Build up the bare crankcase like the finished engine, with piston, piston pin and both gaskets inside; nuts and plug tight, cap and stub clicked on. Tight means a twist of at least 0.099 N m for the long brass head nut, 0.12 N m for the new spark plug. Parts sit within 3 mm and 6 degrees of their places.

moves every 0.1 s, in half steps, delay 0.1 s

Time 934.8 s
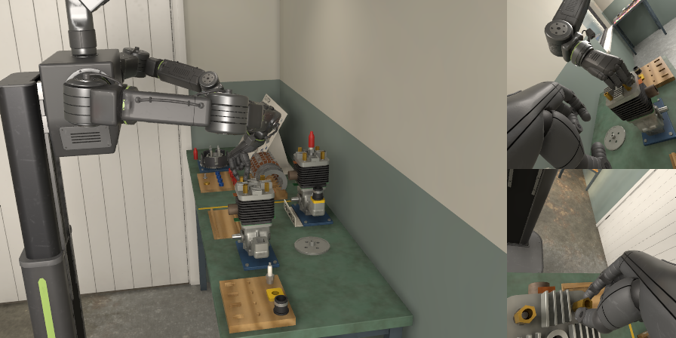C520 R489635611510599493415512552004t513527604i513550606m505537562r492533555l482533550e483570536 L479616658517595474449531580018t514482590i514440591m505464562r492466555l482468550e394565713

R501500499500570500500t502520493i503483492r500500497
R501500499500612500500i503484493l501500498e501470442
R501498499500634500500i503484493m500500497r500500498l501500498
R501498499503634500500r500500498
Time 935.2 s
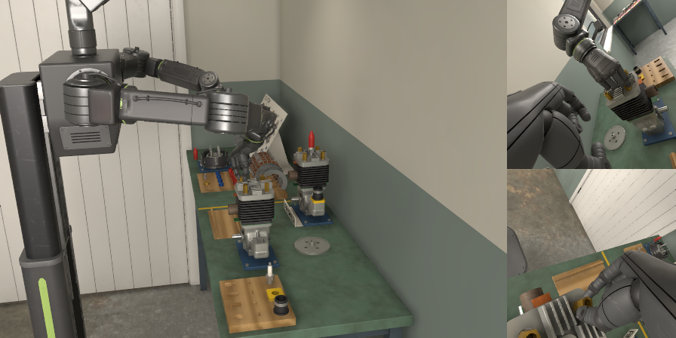C520 R489636611506599488454513588001t511529604i516549605m505537559r492533553l483533547e484565529 L479616658517595474449531580018t514482590i514440591m505464562r492466555l482468550e394565713

R500498497504626501500i500483493m500500497r500500498l500500498
R497498497504618501500t507517494m500500497r500500498l500500498e499470484
R499498496503622500500e499518482 Le503498500
R501498496501632499500i503483493m500500498r499500498l500500498
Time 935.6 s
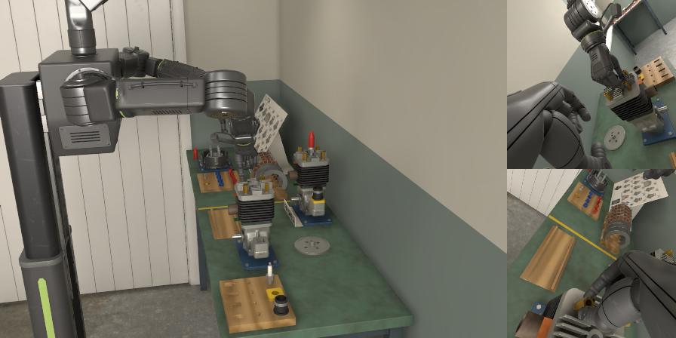C520 R489636611496599488524513596001t511530604i513550605m505537555r492533550l483533545e483558525 L479616658517595474449531580018t514482590i514440591m505464562r492466555l482468550e394565713

R503498494503640497500
R503498494503644497500m500501498r500501498l500501499e503532545
R499498496501644496500e504492583
R497498497500642497500e500444616 Le506496500
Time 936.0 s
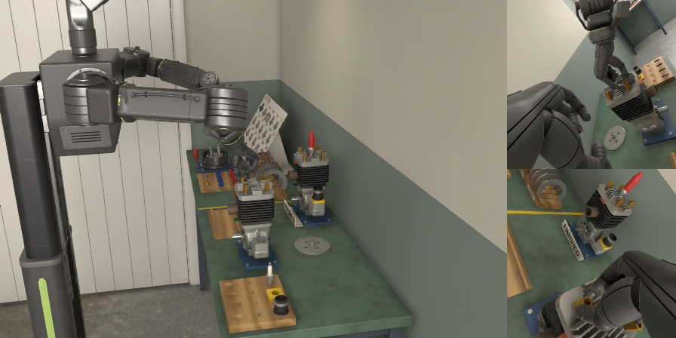C520 R489636611489599496588511546002t514530604i513550605m505538553r492534548l482533544e484564530 L479616658517595474449531580018t514482590i514440591m505464562r492466555l482468550e394564713

R497498494497642497500e489412639 Le501504499
R497498494497642497500t502517494r499501499l500501499e475408644
R499498493496642496500e468438632
R497498494497636497500t501513495i502487495e463458613
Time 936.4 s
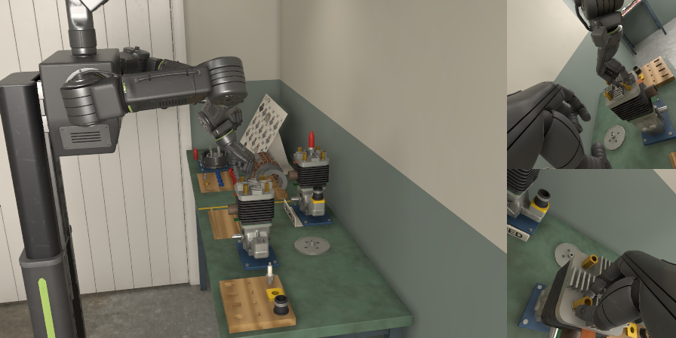C520 R489636611491599505593510465002t513529605i513549605m505538553r492535548l482534543e481550552 L479616658517595474449531580018t514482590i514440591m505464562r492466555l482468550e394565713

R497498494497600497500t501505499i501496499r501500500l500499500e470478581
R497496494497554500500t501500500i500501500r501499501l500499501
R497490494499502501500t502499500i500502500
R497482497499466501500t501499500i499502500e507496479
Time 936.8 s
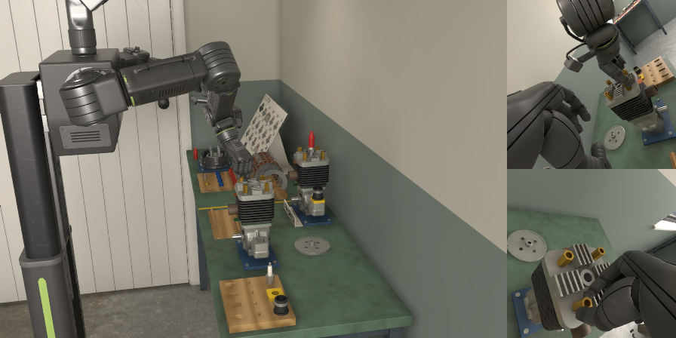C520 R489635610494600507571509430005t513527605i513551605m505538553r492534548l482534544e477547562 L479616658517595474449531580018t514482590i514440591m505464562r492466555l482468550e394565713

R499482499500428500500t501499499i499503500e515500456
R500490500500402500500t500496499i499505500m500500501r500500501l501500501e514486449
R500502500500384500500i500504500m500500503r499500503l501499503e510478450
R497510500500382497500t499498500i500502500m500500504r500499503e515498434
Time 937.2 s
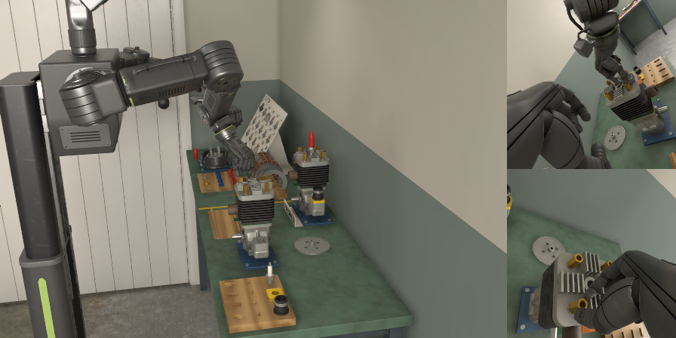C520 R490633610491600503596509474010t514524604i513555605m505538554r492534549l482533545e479544554 L479616658517595474449531580018t514482590i514440591m505464562r492466555l482468550e394565713

R493514499500396486500m500499507r499500505e522534424
R493512496503416475500m500499505l500500503e522560426
R493510496506448477500m500500503e515552448
R496508496m500500502r500500502l500500502
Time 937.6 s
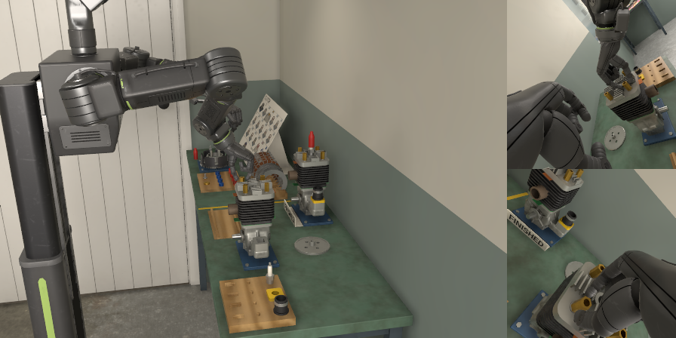C520 R489636610501600500596499527010t513524604i513556605m505537560r491534554l482533548e483551542 L479616658517595474449531580018t514482590i514440591m505464562r492466555l482468550e394565713

R499506499503494494500m500500502l500500501
Rl500500501
hold
R497502497m500500501
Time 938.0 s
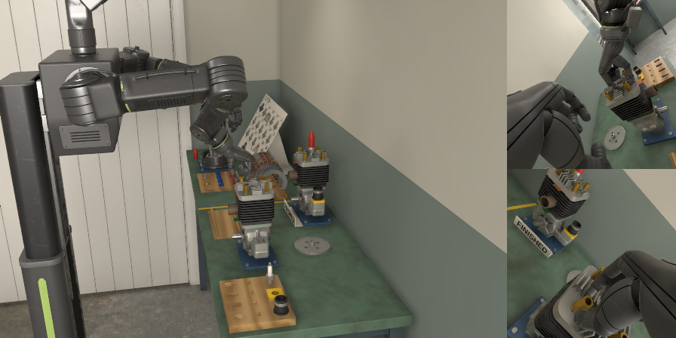C520 R489636611504600501595496530010t513524604i513555605m505536562r492534555l482533550e483553541 L479616658517595474449531580018t514482590i514440591m505464562r492466555l482468550e394565713

hold
hold
R497498497500490500500e501510487
R499498499500482500500t500502500i500498500e504516470
R499500499500482500500t500504500i500496500
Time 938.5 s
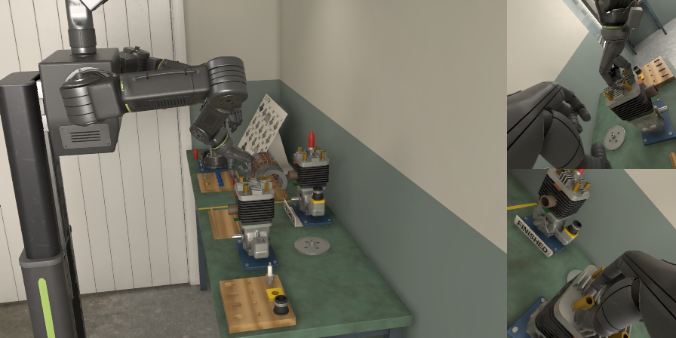C520 R489637610504600501594496533010t513524604i513555605m505536562r492534555l482533550e483554539 L479616658517595474449531580018t514482590i514440591m505464562r492466555l482468550e394565713

R500498497t500504500
Rt499504500i500495500
Rt500504500i501495500
Rt500504500i500501500
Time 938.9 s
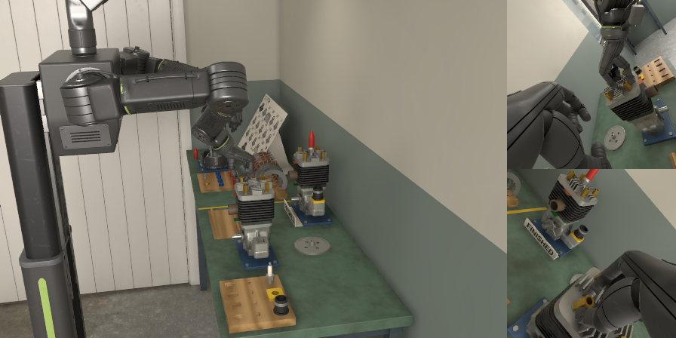C520 R489637610504600502592496538004t513528604i513551606m505536562r492534555l482533550e483555538 L479616658517595474449531580018t514482590i514440591m505464562r492466555l482468550e394565713

Rt501507498i501492497m500500499r500500499
Rt502516494i503483493m500500497r500500498l500500498
R499500496500502500500t503522490i505476489r500500497l501500498
R500500497500514500500m500500497
R499498499500528500500t502522490m500500497r500500498l501501498
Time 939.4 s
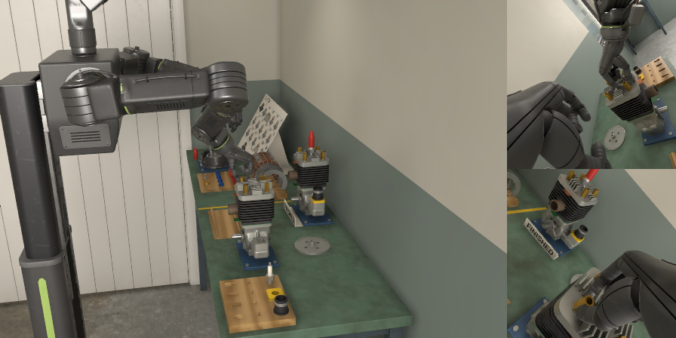C520 R489637610503600502593496538001t513530604i513549605m505537560r492533553l482533548e484555538 L479616658517595474449531580018t514482590i514440591m505464562r492466555l482468550e394565713

R497498497500538500500r500500498
R497498497500540500500i504478490m500500497r500500498l500500498
R497498497500542500500e496504538
R497498497500542500500t505522491m500500497r500500498l500500498e493488547
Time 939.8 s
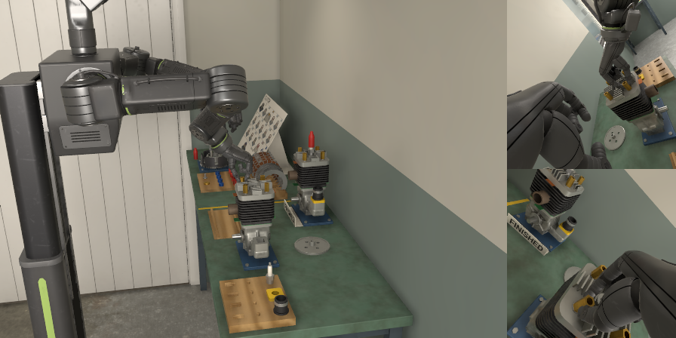C520 R489637611503600501598497517001t511530604i514549605m506537557r492533551l482533546e483557542 L479616658517595474449531580018t514482590i514440591m505464562r492466555l482468550e394565713

R497498497501542499500e492480548
R499498496500542500500e487472555
R499498496500542500500t507522490m500501498r500501498l500501499e485470558
R499498496500542500500e483470557
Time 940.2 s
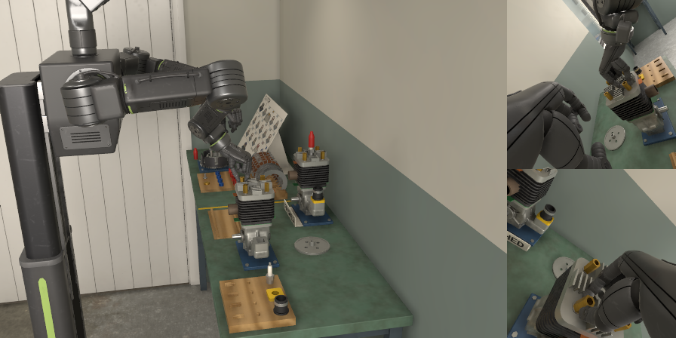C520 R489637611504600500600497492000t510530604i515549605m506537554r492533549l482533544e481553551 L479616658517595474449531580018t514482590i514440591m505464562r492466555l482468550e394565713

R497498497500536500500e483472548
R497498497500530500500t509523490r500501499l500501499e485480541
R497498497500526500500e487488533
R497498497500526500500e489490528
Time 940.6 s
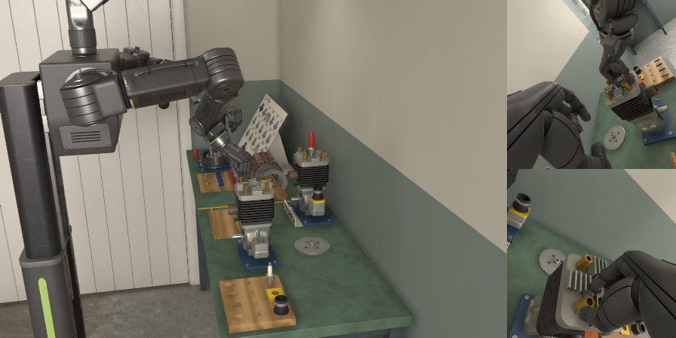C520 R489637611503600500596497471001t509530604i515549605m506538553r492535548l482535543e479549558 L479616658517595474449531580018t514482590i514440591m505464562r492466555l482468550e394565713

R497498497500526500500e487490530
R497498497500524500500t511523490r499501499e487492530
R497498497500524500500e487492527
R497498497500524500500e487494527
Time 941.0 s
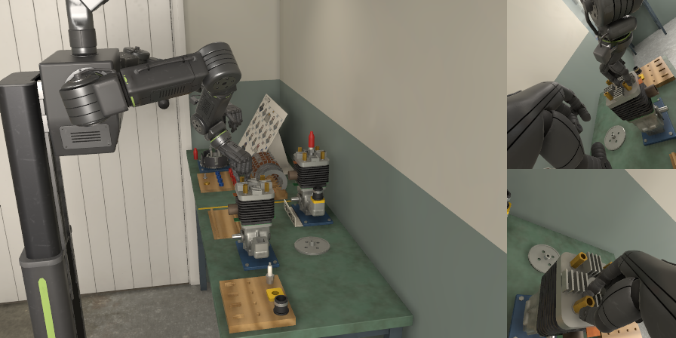C520 R489637611503600499590496457001t509530604i515549605m506538553r492535547l482535543e476547563 L479616658517595474449531580018t514482590i514440591m505464562r492466555l482468550e394565713

R497498497500526500500e487496527
R497498497500526500500e489496523
R497498497500526500500e489498523
R497498497500524500500t512523490e487496524
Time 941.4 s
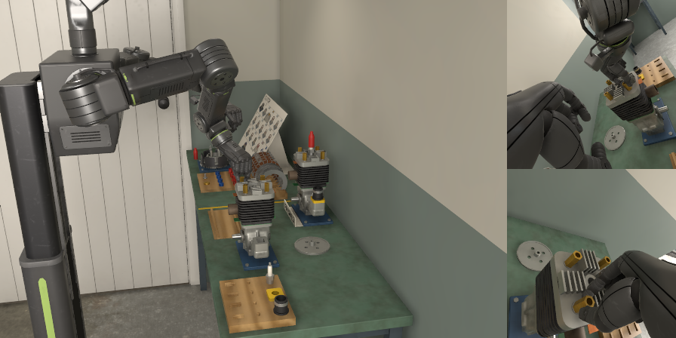C520 R489637611503600498583497444001t510530604i515549605m506538553r491536547l482535543e474546567 L479616658517595474449531580018t514482590i514440591m505464562r492466555l482468550e394565713

R497498497500524500500
R497498497500524500500t513523490e489498520
R497498497500518500500
Rt514523489
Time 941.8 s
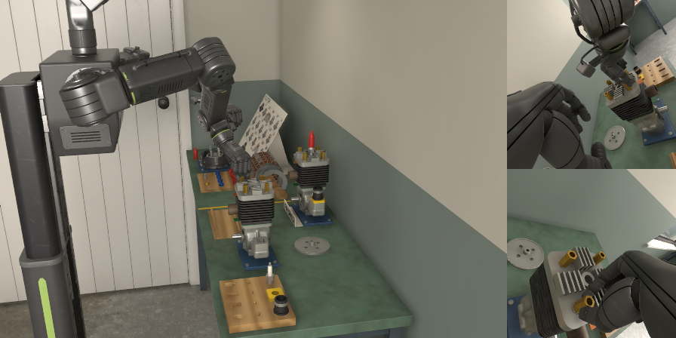C520 R489637611503600498574496433001t509530604i515548605m506538553r491536547l482535543e472545570 L479616658517595474449531580018t514482590i514440591m505464562r492466555l482468550e394565713

hold
hold
hold
R497498497500498500500t511518493i501483492
R497498497500486500500t504506498i500494498
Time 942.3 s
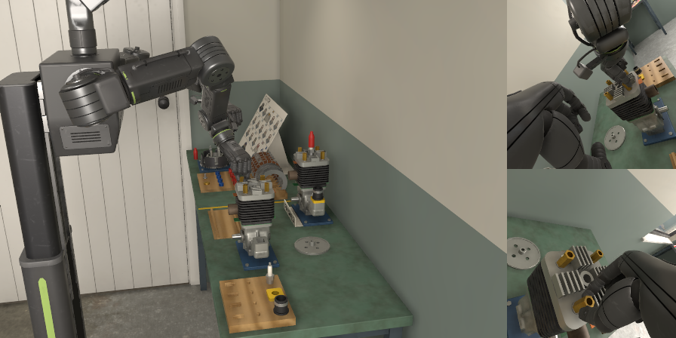C520 R489637611503600498573496431001t510530604i515549605m506538553r491536547l482535543e472545570 L479616658517595474449531580018t514482590i514440591m505464562r492466555l482468550e394565713

R497496497500470500500t500499500i500501500e510500482
R496496496500460500500i501501500e516502470
R496496496500458500500t500498500i500502500e518508467
R499496496500470500500t500498500i500501500
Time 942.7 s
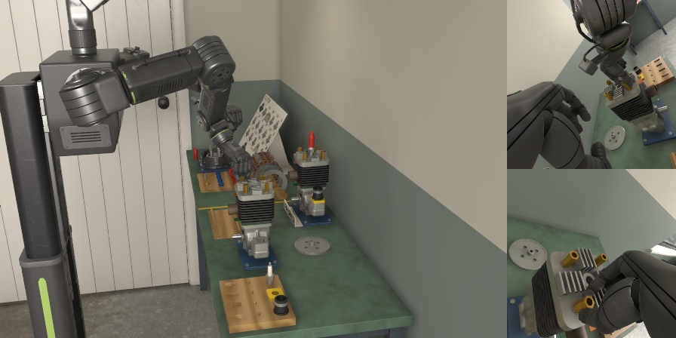C520 R489636611503600498583496445004t509528604i515551606m506538553r491536547l482535543e474545566 L479616658517595474449531580018t514482590i514440591m505464562r492466555l482468550e394565713

Rt500496500i500503500
R499498499
Rt501497500i499502500m500499502r500500501l500500501
Rt502499501m500499506r501497503l500500503
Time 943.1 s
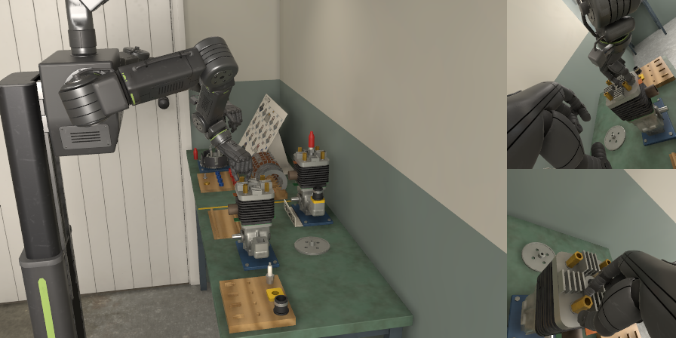C520 R489636610503600498588496454009t509524604i515554606m506538553r491536547l482535543e475545565 L479616658517595474449531580018t514482590i514440591m505464562r492466555l482468550e394565713

R499498496501498499500t503498501i498502500m500498506r500498505l500499503
R499492496501492499500m500499506r500499503l501498505e506502489
R499482496500486500500m500500504r500500502l501498503e508498480
R497472497500488500500t501500500m500500502r500501503e508494477
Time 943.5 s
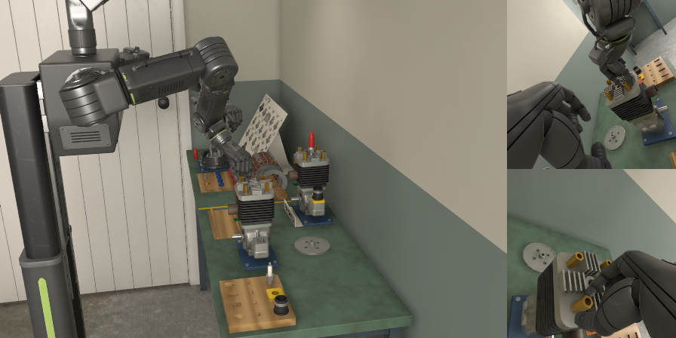C520 R489635610504600499590496456011t512523605i513556606m506536560r491534551l482534547e476545563 L479616658517595474449531580018t514482590i514440591m505464562r492466555l482468550e394565713

R499466499m500501502l500499502e503484483
R499474499r500501503
Rr500500502
hold
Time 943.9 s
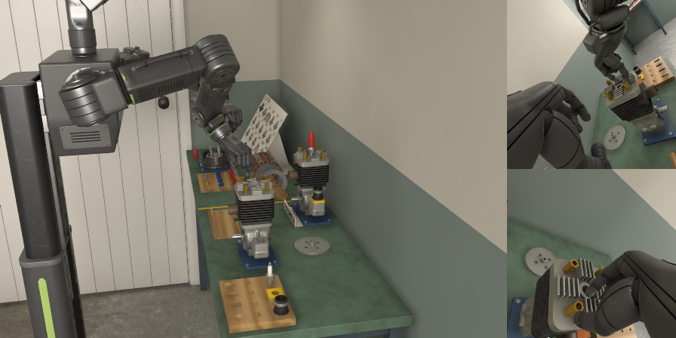C520 R489631610504600499591496460011t512523605i513556606m506537562r492534554l482532550e476542561 L479616658517595474449531580018t514482590i514440591m505464562r492466555l482468550e394565713

hold
hold
Rt500496501i500505501m499500504
Rt500487501i500516501m499504519
Rt500475500i503525500m498524537
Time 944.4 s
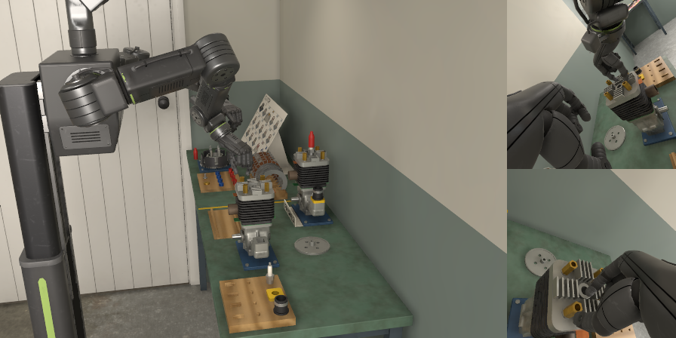C520 R489631610504600499591496460018t512519605i513562607m505536568r492534555l482532550e476542561 L479616658517595474449531580018t514482590i514440591m505464562r492466555l482468550e394565713

Rt500472498i506526498m499543538
Rt500478497i505519497m500545523
Ri504509498m502533507
Ri502503499m502517500
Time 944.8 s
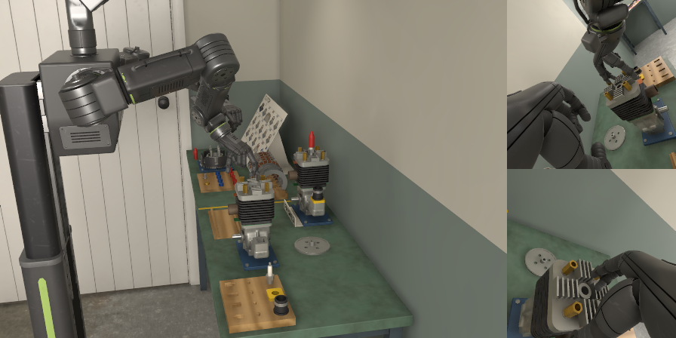C520 R489631610504600499591496460081t512491603i519589604m504582606r492534555l482532550e476542561 L479616658517595474449531580018t514482590i514440591m505464562r492466555l482468550e394565713

hold
hold
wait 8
R500476489501492501500t500504501i500497501m500499500
R503458480501482501500t500512502i500490501m500493500
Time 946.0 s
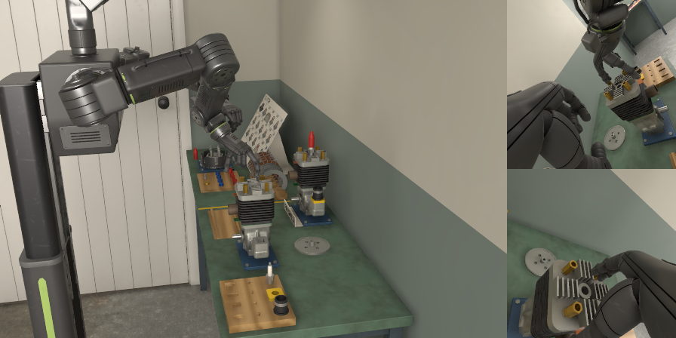C520 R489631610504600499591496460081t512489603i520589604m505590605r492534555l482532550e476542560 L479616658517595474449531580018t514482590i514440591m505464562r492466555l482468550e394565713

R507458465500468500500t500517501i500485501m500488500
R511476452500460500500t500514501i500487500m500488500e506460438
R514496443500454500500t500511500i500489500m500488500e510478428
R515506442501454501500t500511500i500488500m500488500e513494419
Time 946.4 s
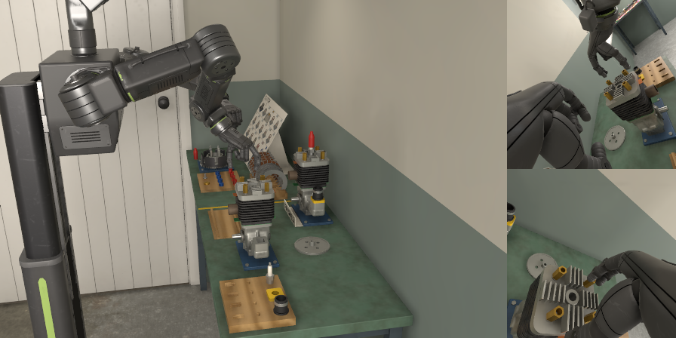C520 R491625605504600500597496478058t512506605i520574605m505578605r492534555l482532550e478535550 L479616658517595474449531580018t514482590i514440591m505464562r492466555l482468550e394565713

R515514442499454501500t500507500i500489500m500488500e515508411
R515518442499454501500t500505500i500495500m500489500e515522402
R514520443500452500500t500504500i500497500m500495500e513532394
R514520443501452501500t500499500i500499500m500499500e507540385
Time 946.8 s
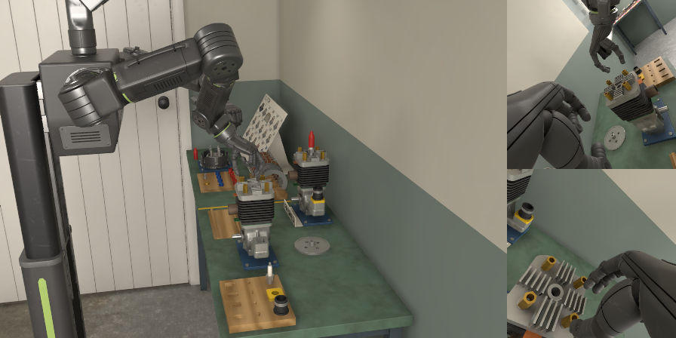C520 R494627595503600500600497506037t512514605i520563605m505564605r492534555l482532550e480537533 L479616658517595474449531580018t514482590i514440591m505464562r492466555l482468550e394565713

R514520443501452501500t500505499i500496499m500498499l501501500e498548383
R514522443500454500500t500501500i500499500m500498500e491554381
R515522445500454500500t500504500i500498500m500498500e483558384
R514522446500454500500t501508499i500497500m500496500r500500499l500500499e476554391
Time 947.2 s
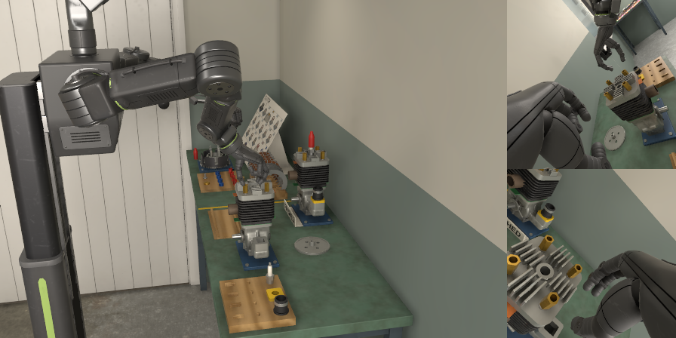C520 R497631586502600501594498534032t512517604i520561605m505562605r492534555l482533550e480546512 L479616658517595474449531580018t514482590i514440591m505464562r492466555l482468550e394565713

R514522446501454501500t501500500i500501500m500500501r500500501l500500501e467550394
R514522443500454500500t500498500m500501500e463544407
R515522445500454500500r500500501l500500501e460538415
R515520445500452500500e462526431
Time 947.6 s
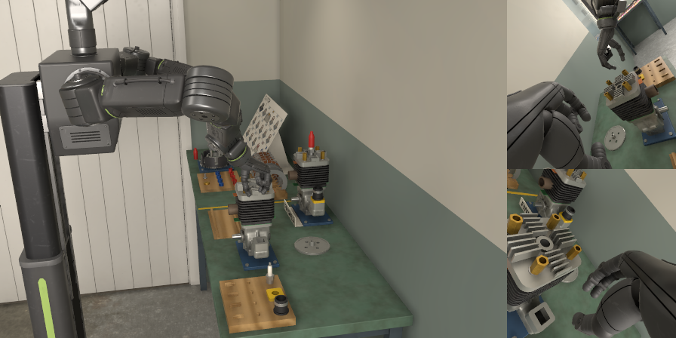C520 R500635577501600501581498559030t513518604i520561605m505561605r492534556l482533550e474554495 L479616658517595474449531580018t514482590i514440591m505464562r492466555l482468550e394565713

R514524446500452500500e467518448
R514526446500452500500e476504465
R513530450500452500500e486492480
R513530453499454501500e500476503
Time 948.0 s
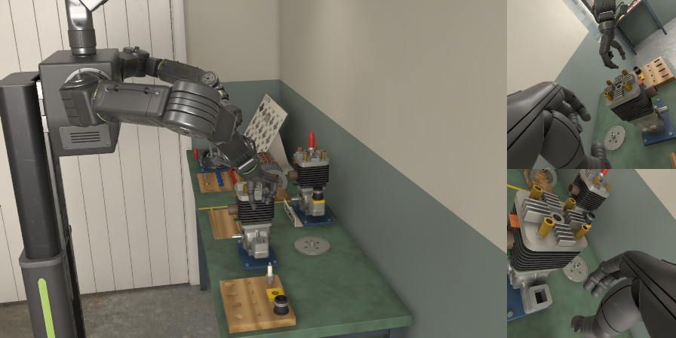C520 R503640568500600501561499579032t513517604i520562605m505562605r492534556l482533551e469556488 L479616658517595474449531580018t514482590i514440591m505464562r492466555l482468550e394565713

R511528460500458500500e513466524
R510526467499466499500e516472527
R510524473500470497500e500518497
R508530475499466499500
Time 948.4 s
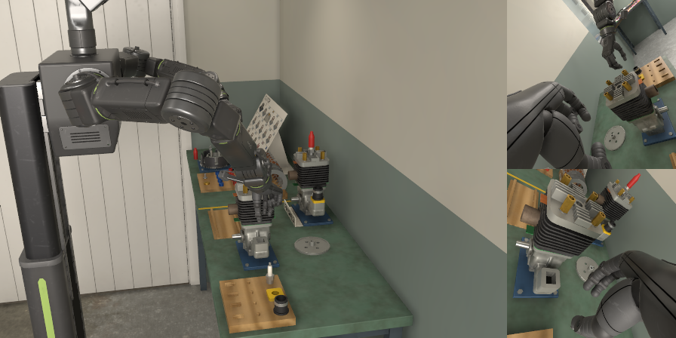C520 R505645561500600501540499592032t513517604i520562605m505562605r492534556l482533551e470552490 L479616658517595474449531580018t514482590i514440591m505464562r492466555l482468550e394565713

R506538469499460501500
R506546466500454500500
R504550470500452500500
R503552477501452499500
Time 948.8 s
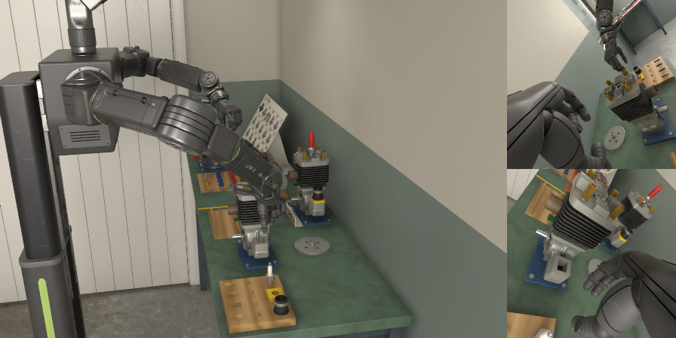C520 R507652556499600500518500598032t513517604i520562605m505562605r492534556l482533551e467568485 L479616658517595474449531580018t514482590i514440591m505464562r492466555l482468550e394564713

R503554483500452500500
R501564487500458500500
R500574492499464499500
R499582496500476497500e513556541
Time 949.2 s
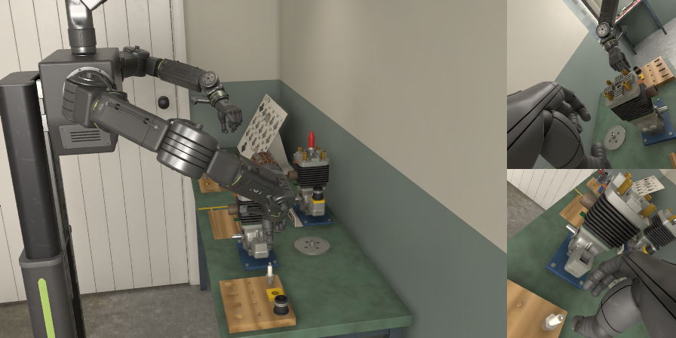C520 R508662553499600500491500600032t513517604i520562605m505562605r492534556l482533551e468579489 L479616658517595474449531580018t514482590i514440591m505464562r492466555l482468550e394564713

R500582497
R499560499
R499532499
hold
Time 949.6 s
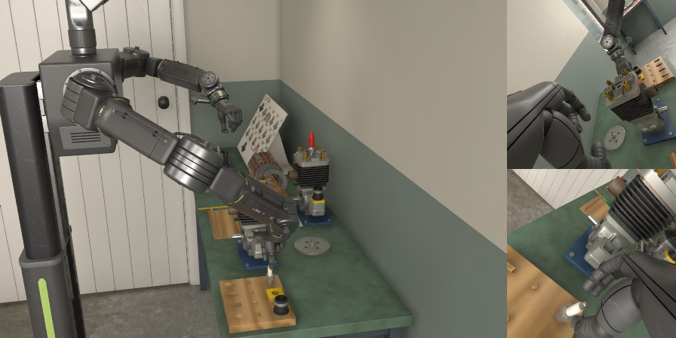C520 R508675553499600500483500598032t513517604i520562605m505562605r492534556l482533551e468586494 L479616658517595474449531580018t514482590i514440591m505464562r492466555l482468550e394565713

hold
hold
hold
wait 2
R499498501
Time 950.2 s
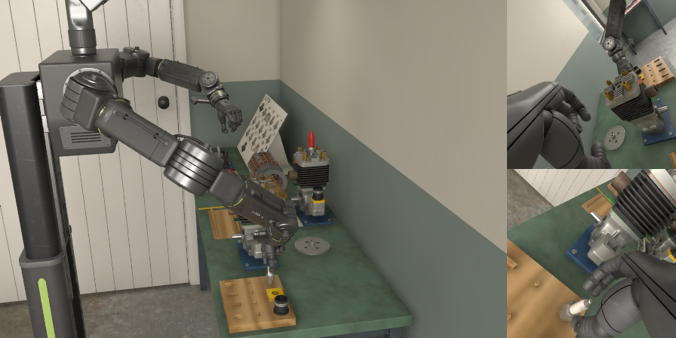C520 R508675553500600500483500599032t513517604i520562605m505562605r492534556l482533551e468586494 L479616658517595474449531580018t514482590i514440591m505464562r492466555l482468550e394565713

hold
hold
hold
R499508499
R499518499
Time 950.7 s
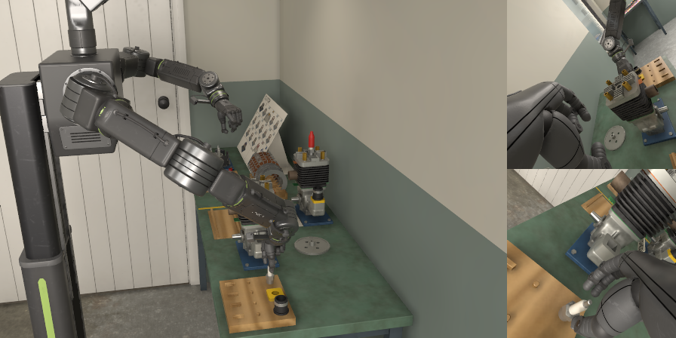C520 R508676553500600500483500599032t513517604i520562605m505562605r492534556l482533551e468587495 L479616658517595474449531580018t514482590i514440591m505464562r492466555l482468550e394565713

R497530500
R497534500
R496532499
R499524499500500500500
